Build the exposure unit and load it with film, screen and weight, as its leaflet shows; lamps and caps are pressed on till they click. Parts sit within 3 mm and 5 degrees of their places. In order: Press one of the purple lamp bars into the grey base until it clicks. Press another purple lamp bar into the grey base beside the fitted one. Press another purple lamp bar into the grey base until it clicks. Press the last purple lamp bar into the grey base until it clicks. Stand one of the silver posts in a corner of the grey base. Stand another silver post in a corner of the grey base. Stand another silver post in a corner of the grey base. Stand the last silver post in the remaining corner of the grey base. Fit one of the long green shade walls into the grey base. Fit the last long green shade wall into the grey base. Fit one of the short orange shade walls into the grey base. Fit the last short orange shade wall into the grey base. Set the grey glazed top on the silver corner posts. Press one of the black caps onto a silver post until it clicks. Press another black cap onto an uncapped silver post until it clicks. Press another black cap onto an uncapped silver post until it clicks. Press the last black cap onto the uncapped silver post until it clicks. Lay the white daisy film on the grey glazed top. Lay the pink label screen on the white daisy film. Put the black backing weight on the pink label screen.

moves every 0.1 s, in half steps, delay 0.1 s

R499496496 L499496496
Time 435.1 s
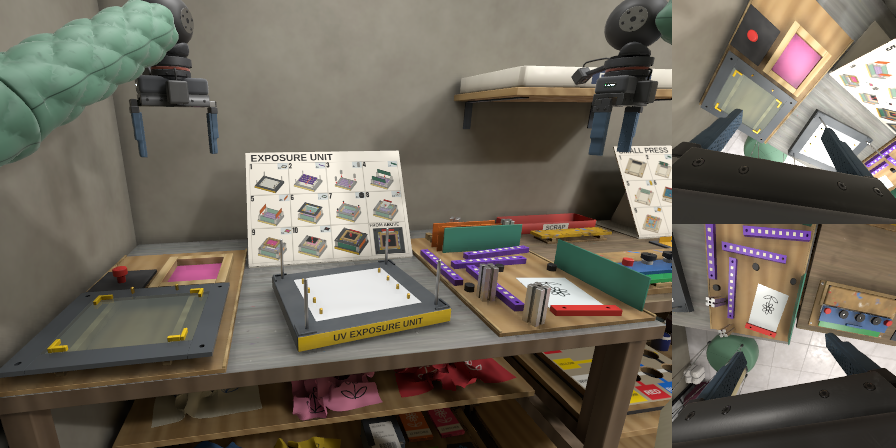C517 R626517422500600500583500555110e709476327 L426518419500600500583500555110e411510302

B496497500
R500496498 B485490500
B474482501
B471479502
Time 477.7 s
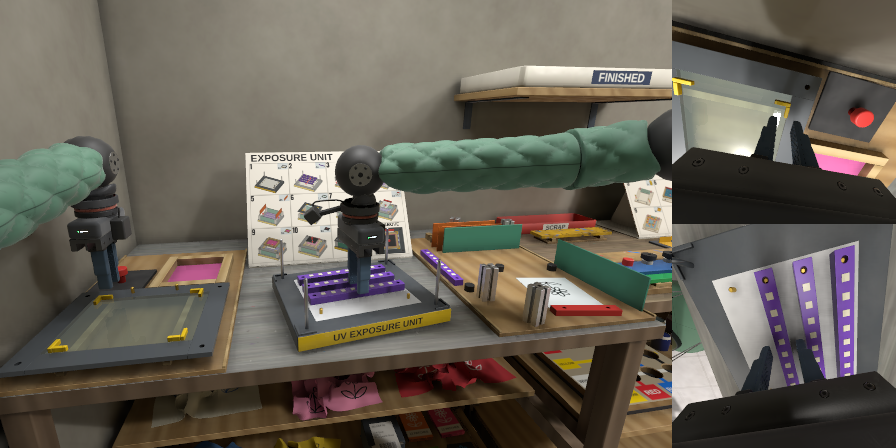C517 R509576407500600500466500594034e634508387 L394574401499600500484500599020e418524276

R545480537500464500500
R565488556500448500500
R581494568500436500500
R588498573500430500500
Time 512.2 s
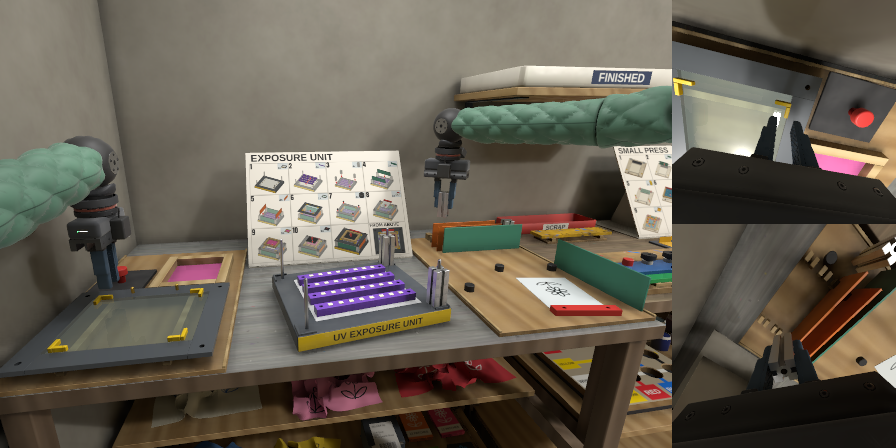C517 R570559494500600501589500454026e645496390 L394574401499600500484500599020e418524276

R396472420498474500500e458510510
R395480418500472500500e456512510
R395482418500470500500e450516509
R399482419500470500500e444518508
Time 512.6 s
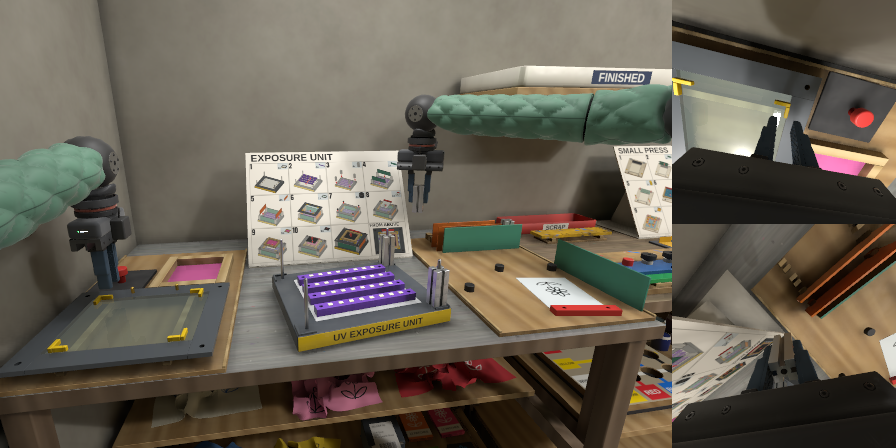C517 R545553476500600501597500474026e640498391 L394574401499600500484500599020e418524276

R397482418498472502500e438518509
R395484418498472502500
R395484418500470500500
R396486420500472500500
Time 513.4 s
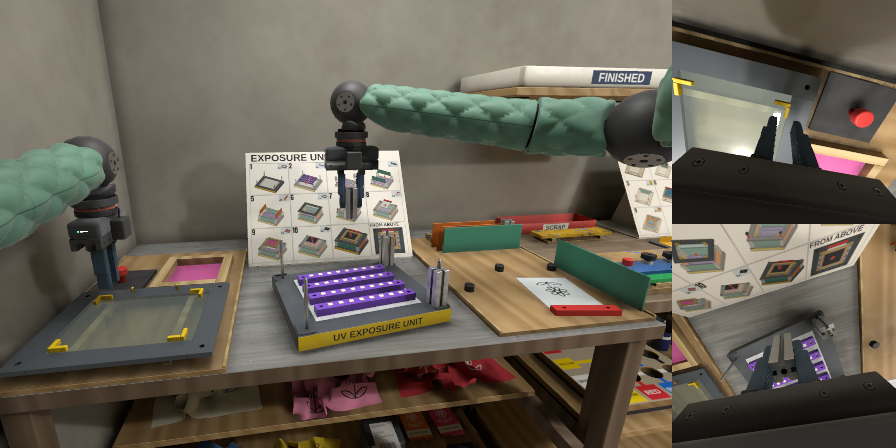C517 R500549443500600500599500515026e614504393 L394574401499600500484500599020e418524276

R389500431500482500500e395514499
R394500436500482500500
R411500447500486502500
R435504460500490502500
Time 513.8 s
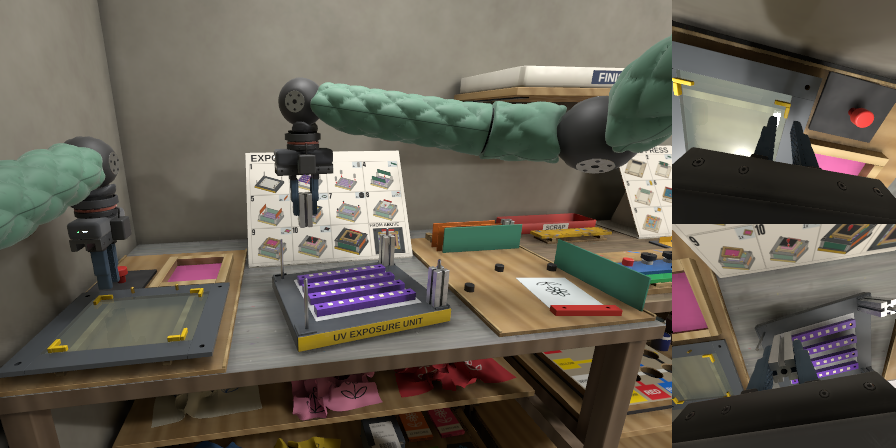C517 R479549431501600500596499527026e600506393 L394574401499600500484500599020e418524276

R465514475500494500500
R488514488
hold
hold
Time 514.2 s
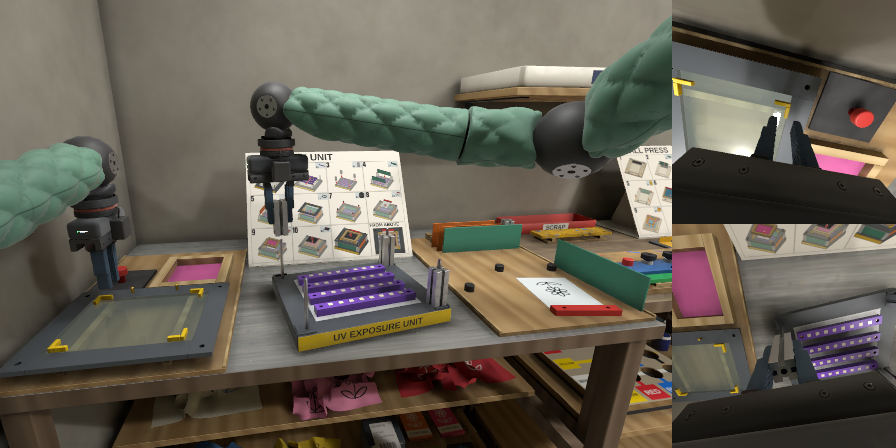C517 R469552425500600500595500532026e592508392 L394574401499600500484500599020e418524276

hold
hold
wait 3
R502498498
hold
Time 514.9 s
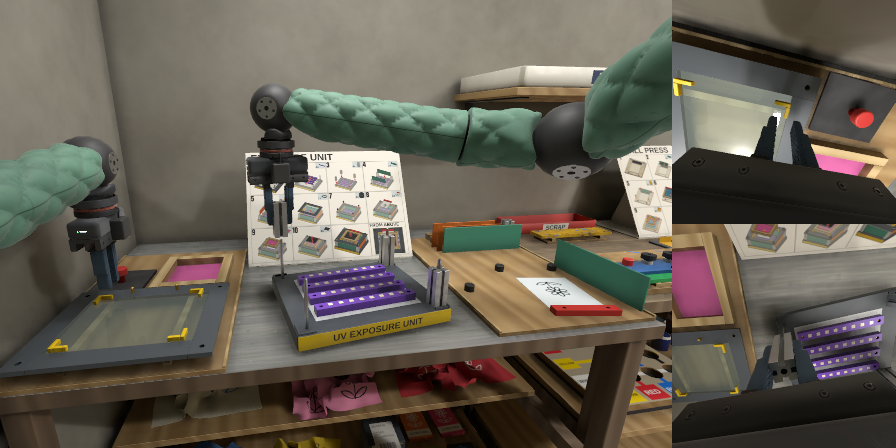C517 R470552425500600500595500532026e592508392 L394574401499600500484500599020e418524276

hold
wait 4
R500500498
R500504498
R500512498
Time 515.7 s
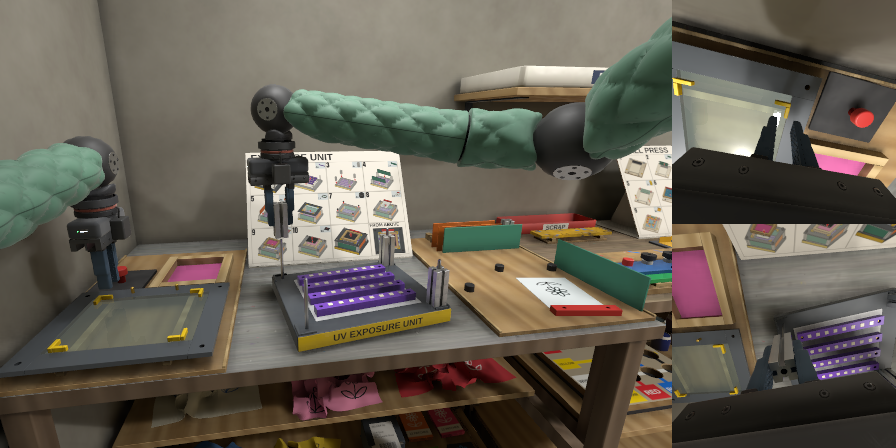C517 R470553425500600500595500532026e592509392 L394574401499600500484500599020e418524276

R500514498
R501510496
hold
R500496498
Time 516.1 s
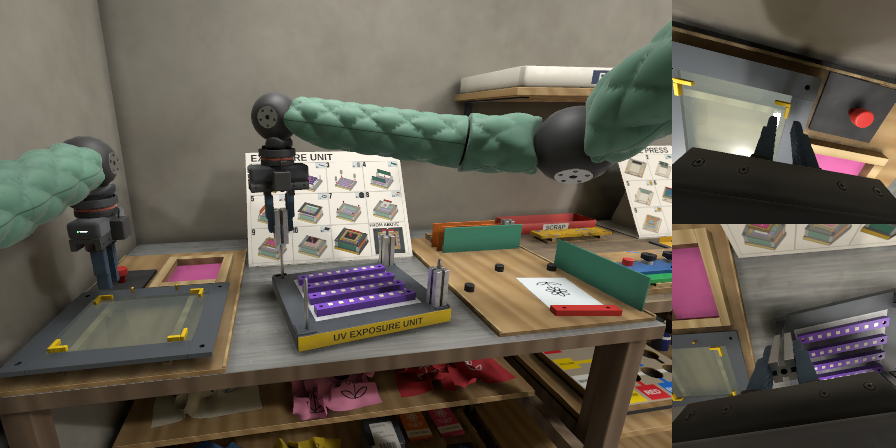C517 R470556425500600500595500532026e592510391 L394574401499600500484500599020e418524276

hold
R500498498
R500508498
R498524498
R498546498
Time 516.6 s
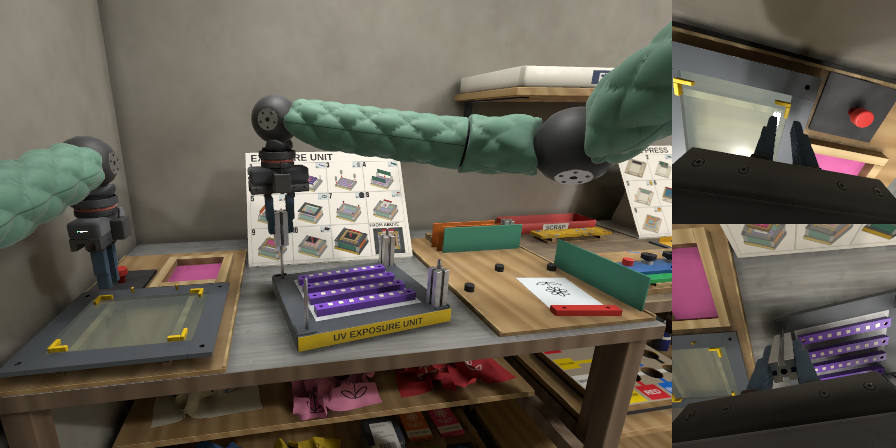C517 R469559425500600500595500532026e591511390 L394574401499600500484500599020e418524276

R500562498e484518488
R502564498e484518488
R500554498e482518485
R500542498e482514487
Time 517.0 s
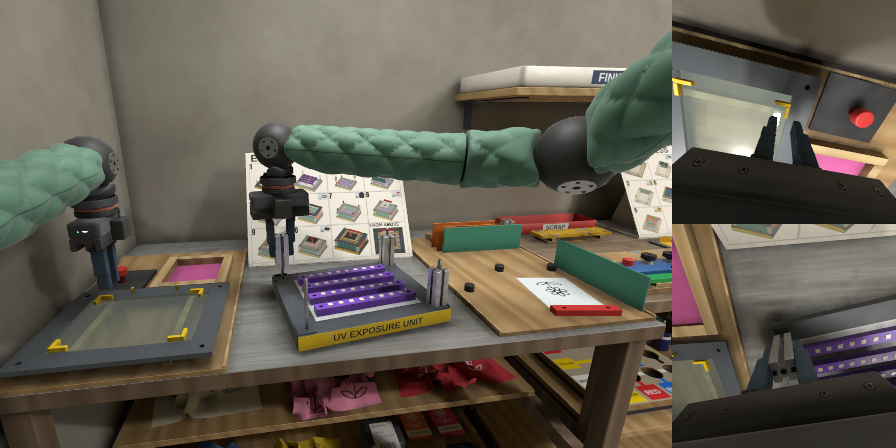C517 R470571425500600500595500532026e591514388 L394574401499600500484500599020e418524276

R500524498
R500508498
R501500496
hold
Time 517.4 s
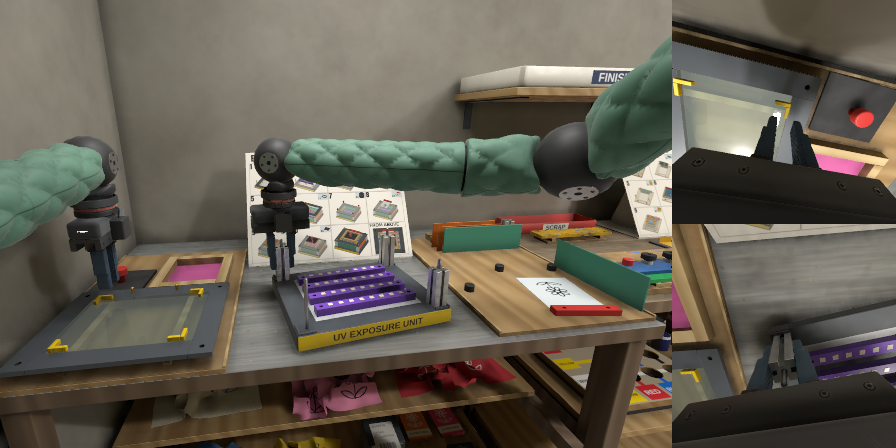C517 R470576425500600500595500532026e591516387 L394574401499600500484500599020e418524276

hold
R500498498500500500510
hold
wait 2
R500488498
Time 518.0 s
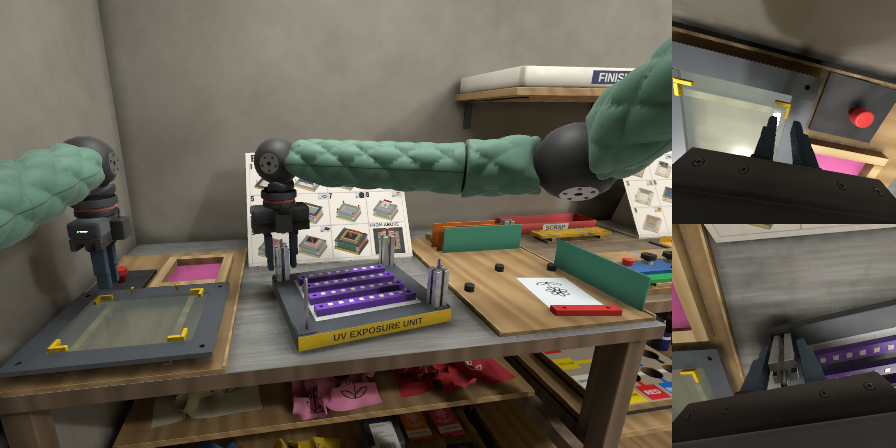C517 R470576425500600500595500532036e591516387 L394574401499600500484500599020e418524276

R500470498
R500444498
R501418496
R510416501
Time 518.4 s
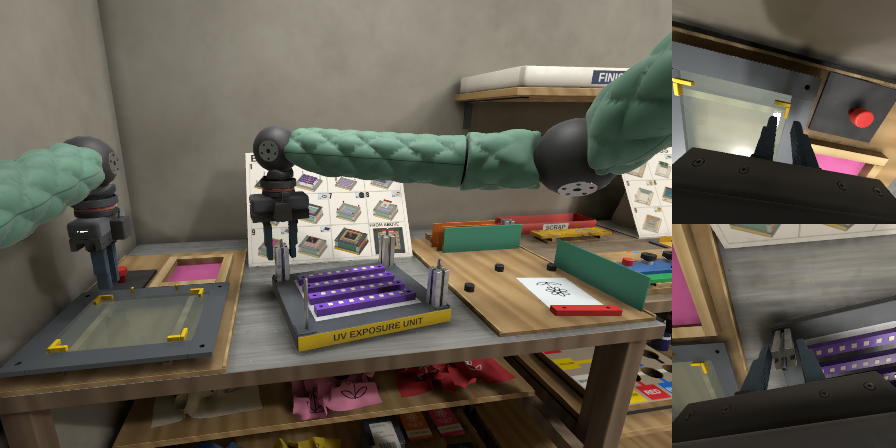C517 R469565425500600500595500532036e592513389 L394574401499600500484500599020e418524276

R525440510502500500500
R551470524
R582490536502502500500e557488508
R606502550504502501500e580486507
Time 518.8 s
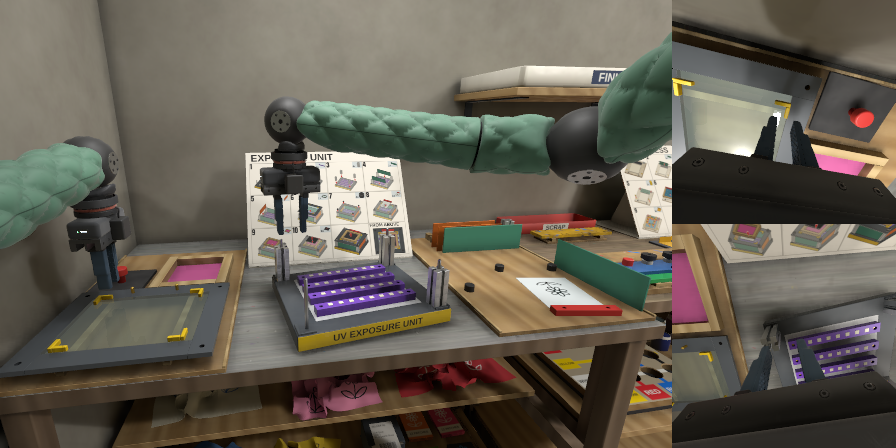C517 R477558429500600501595500532036e597510391 L394574401499600500484500599020e418524276

R617502555504502503500e587486502
R623502556504502501500e589486499
R620502554504502501500e583484496
R621504556504502501500e582484494
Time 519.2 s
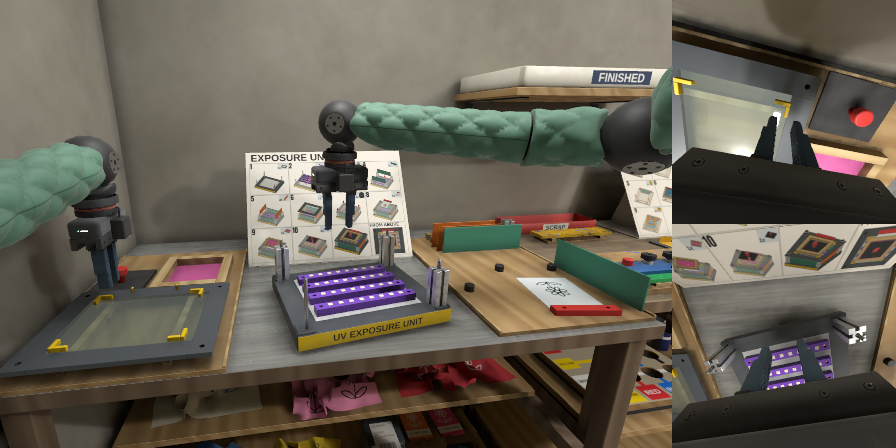C517 R502559441499600504595500530036e619507392 L394574401499600500484500599020e418524276

R621502556504504501500e580480491
R621504556506504501500
R619504556506504503500
R623506556510506503500
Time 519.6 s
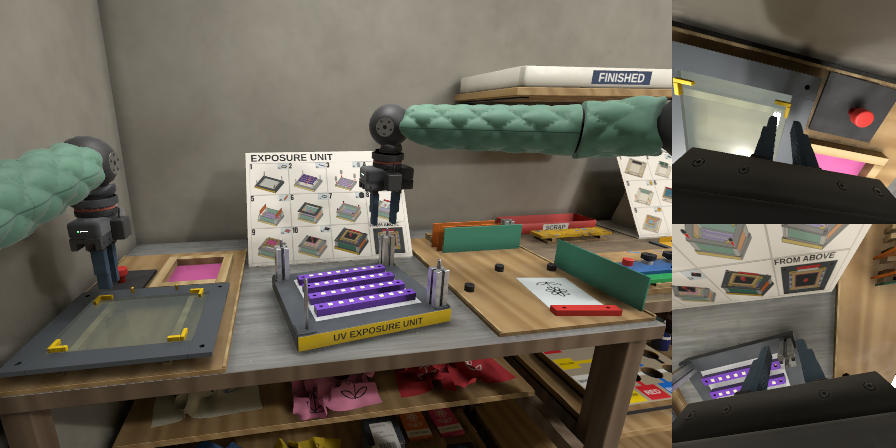C517 R529560453498600508596500528036e639502389 L394574401499600500484500599020e418524276

R617504557516508504500
R619506558518510503500e568476479
R619506558520510503500e564474479
R621506560520510503500e560476478
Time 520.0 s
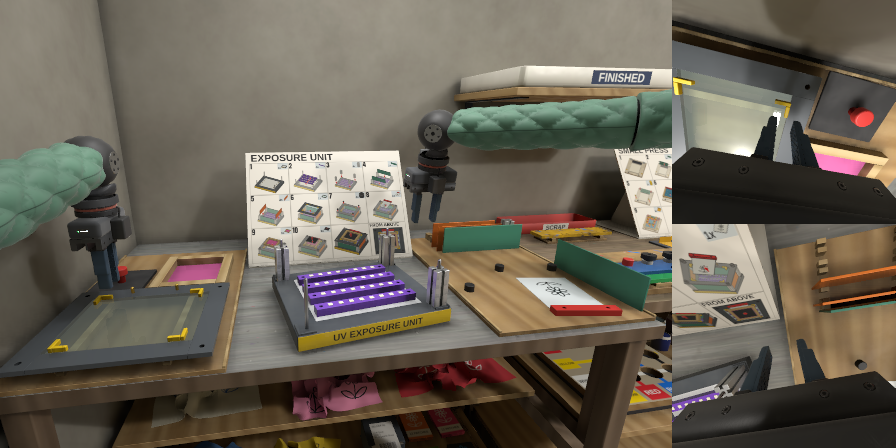C517 R555562466496598518598500522036e659496384 L394574401499600500484500599020e418524276

R617508557520512505500e552480477
R619508560520512503500e548478479
R619506558520510503500
R623506558520510503500
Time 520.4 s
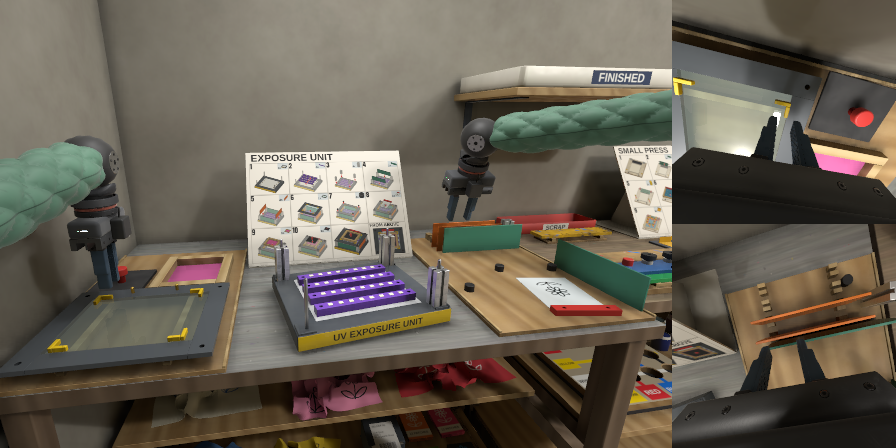C517 R581565480495594533599500514036e674488378 L394574401499600500484500599020e418524276

R619502556520510501500
R620502554518510501500
R616500551516510500500
R597498542514508500500
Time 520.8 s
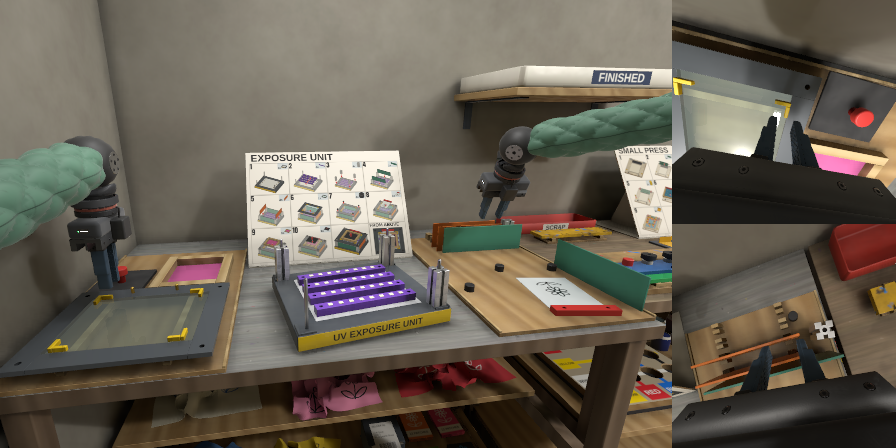C517 R610567494497589546600500505036e686481371 L394574401499600500484500599020e418524276

R563496525
R536494513504502501500
hold
hold
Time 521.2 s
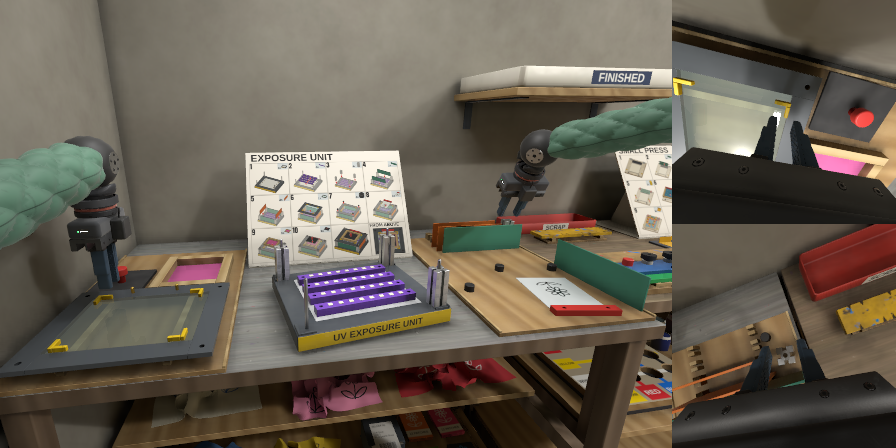C517 R619567498498587550600500504036e689479370 L394574401499600500484500599020e418524276

hold
hold
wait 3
R499494496
hold
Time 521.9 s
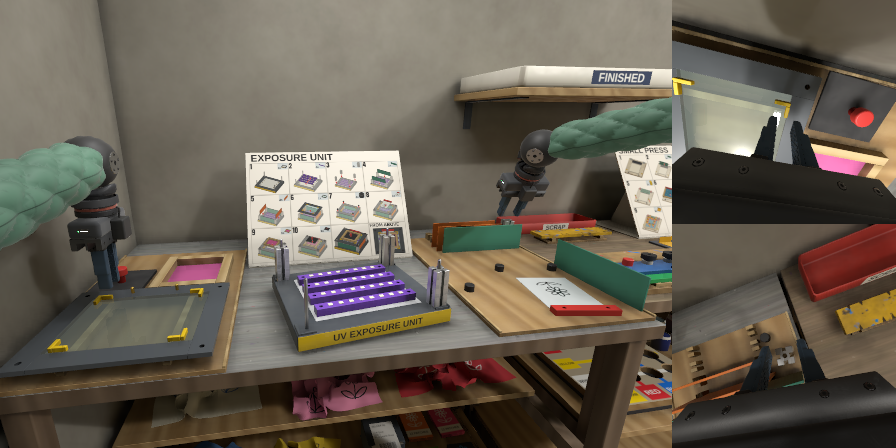C517 R619567498498587550600500503036e689479370 L394574401499600500484500599020e418524276

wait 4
R498496498
hold
hold
hold
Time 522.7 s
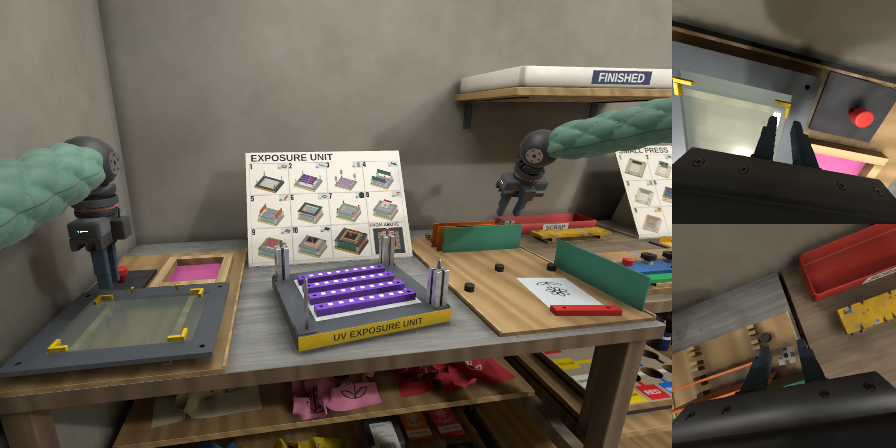C517 R619566498498587550600500504036e689479370 L394574401499600500484500599020e418524276

R501508496
R501522496
R499540496e472532510
R499548496
R499542496
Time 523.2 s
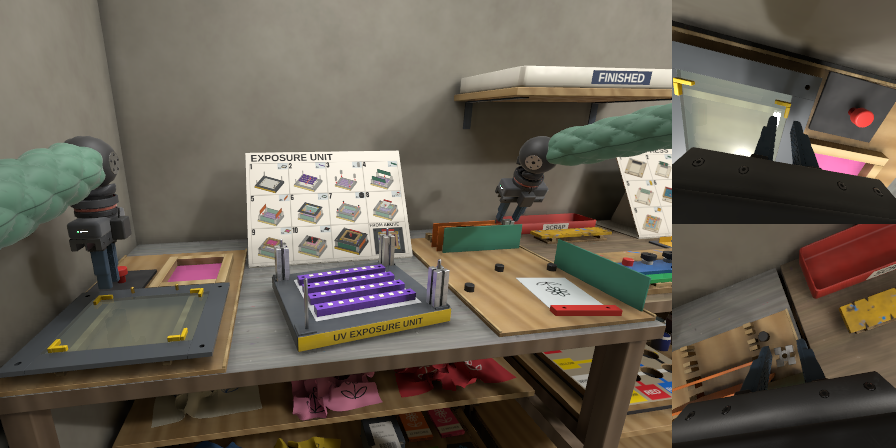C517 R619572498498587550600500504036e687482370 L394574401499600500484500599020e418524276

R499528496
R502510498
hold
hold
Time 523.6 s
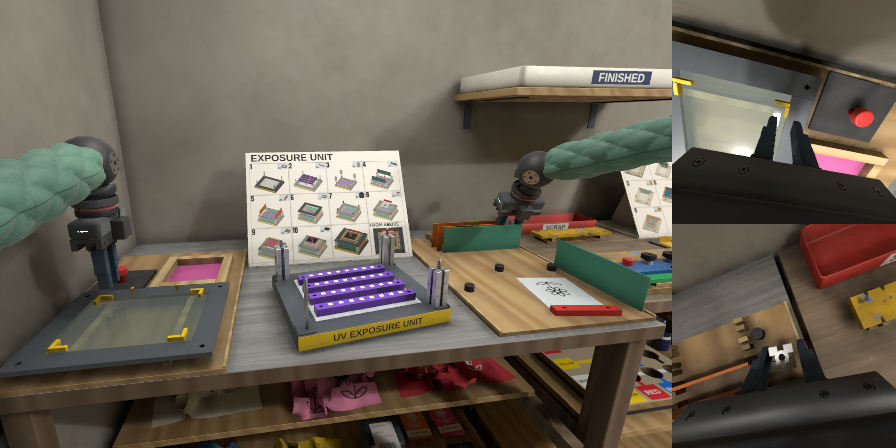C517 R619579498498587550600500504036e685485370 L394574401499600500484500599020e418524276

hold
hold
R499496496502500500464
hold
hold
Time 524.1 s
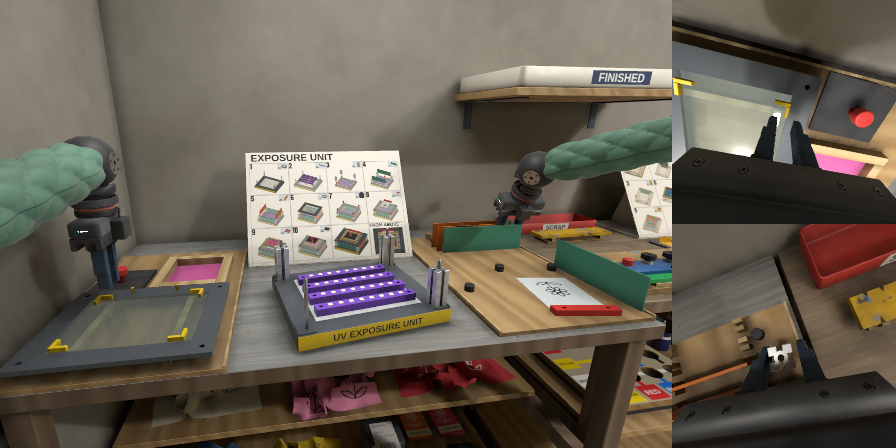C517 R619579498498586550600500504036e685485370 L394574401499600500484500599020e418524276

hold
hold
hold
R500486498
R500470498
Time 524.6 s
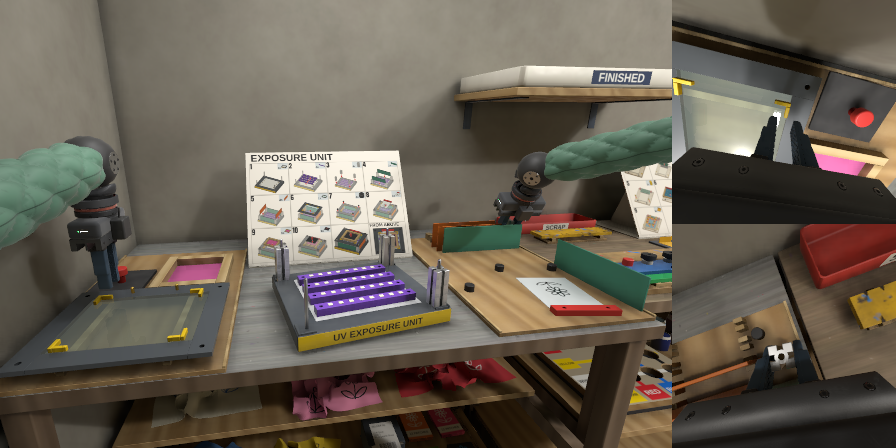C517 R618579498498586550600500504026e685485370 L394574401499600500484500599020e418524276

R501446496
R499422494
R490414482
R477428462500498500500
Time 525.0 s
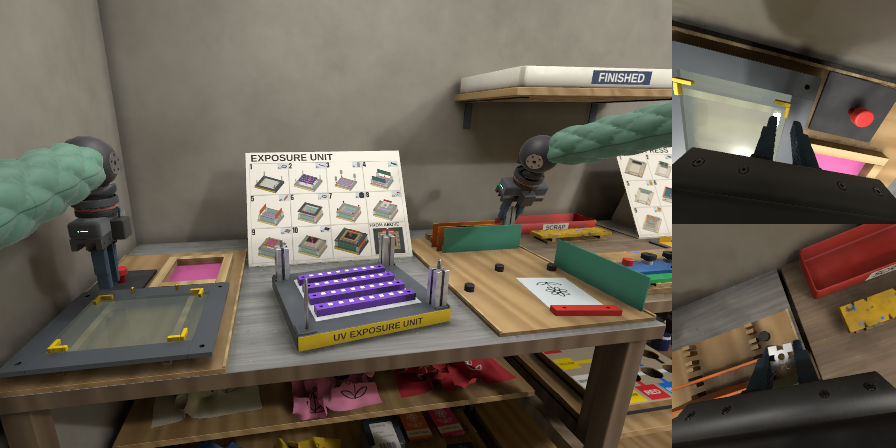C517 R618567497498586551600500504026e688480370 L394574401499600500484500599020e418524276

R459448435500494500500
R444472411500492500500
R430486397500490500500
R420490394498490500500e500502500
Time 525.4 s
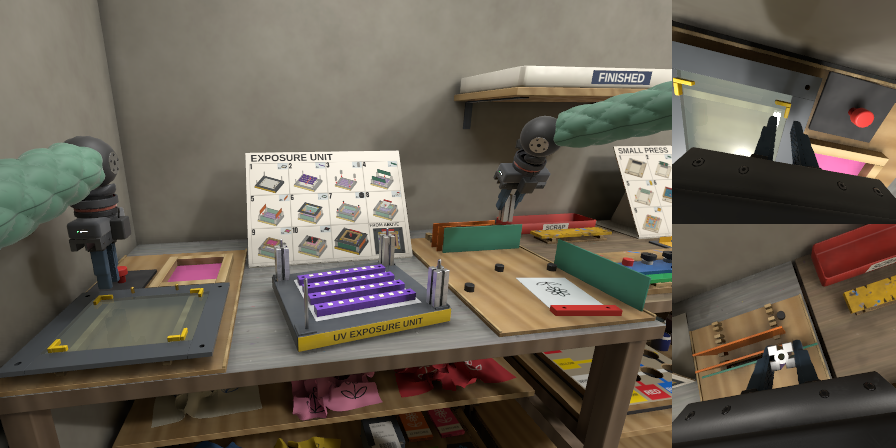C517 R607558480495586551600500509026e696471366 L394574401499600500484500599020e418524276

R412490394498490500500e491512505
R407488404500490500500e483528508
R398490409500490500500e474540512
R395488414500490500500
